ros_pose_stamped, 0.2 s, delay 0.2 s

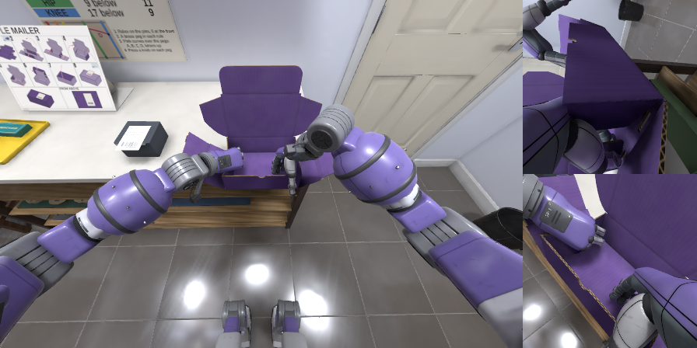R 431 -64 56, -35 7 -93, 87 38 -31, 94, tips 15 -8 124, 21 101 125, 4 101 125, -13 101 122. L 540 104 20, 74 13 -66, -19 98 -1, 0, tips 15 -35 124, 22 -47 125, 4 -50 123, -13 -50 122. Base. Head 0 56. Camera 157 0 492, 56 0 -83, 0 -100 0
right_pose: {position: {x: 0.4308, y: -0.0644, z: 0.0558}, orientation: {x: -0.554, y: -0.812, z: 0.074, w: 0.168}}
right_gripper: {position: 0.0938}
right_thumb: {thumb_x: 0.0148, thumb_y: -0.0078, thumb_z: 0.1243}
right_index: {index_x: 0.0208, index_y: 0.1008, index_z: 0.1252}
right_middle: {middle_x: 0.0038, middle_y: 0.1012, middle_z: 0.1255}
right_ring: {ring_x: -0.0125, ring_y: 0.1014, ring_z: 0.1215}
left_pose: {position: {x: 0.5396, y: 0.1038, z: 0.0200}, orientation: {x: -0.086, y: 0.908, z: 0.035, w: 0.410}}
left_gripper: {position: 0.0000}
left_thumb: {thumb_x: 0.0149, thumb_y: -0.0353, thumb_z: 0.1245}
left_index: {index_x: 0.0215, index_y: -0.0474, index_z: 0.1247}
left_middle: {middle_x: 0.0043, middle_y: -0.0504, middle_z: 0.1231}
left_ring: {ring_x: -0.0128, ring_y: -0.0496, ring_z: 0.1223}
base: {forward: 0.0000, left: 0.0000, turn_left: 0.000}
head: {pan: 0.001, tilt: 0.978}

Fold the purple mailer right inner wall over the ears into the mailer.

right_pose: {position: {x: 0.4351, y: -0.0704, z: 0.0717}, orientation: {x: -0.532, y: -0.829, z: 0.064, w: 0.160}}
right_gripper: {position: 0.0888}
right_thumb: {thumb_x: 0.0148, thumb_y: -0.0038, thumb_z: 0.1243}
right_index: {index_x: 0.0208, index_y: 0.0958, index_z: 0.1252}
right_middle: {middle_x: 0.0038, middle_y: 0.0972, middle_z: 0.1255}
right_ring: {ring_x: -0.0125, ring_y: 0.0964, ring_z: 0.1215}
left_pose: {position: {x: 0.5406, y: 0.1059, z: 0.0069}, orientation: {x: -0.086, y: 0.909, z: 0.041, w: 0.405}}
left_gripper: {position: 0.0005}
left_thumb: {thumb_x: 0.0172, thumb_y: -0.0538, thumb_z: 0.1178}
left_index: {index_x: 0.0199, index_y: -0.0408, index_z: 0.1215}
left_middle: {middle_x: 0.0043, middle_y: -0.0498, middle_z: 0.1232}
left_ring: {ring_x: -0.0122, ring_y: -0.0466, ring_z: 0.1209}
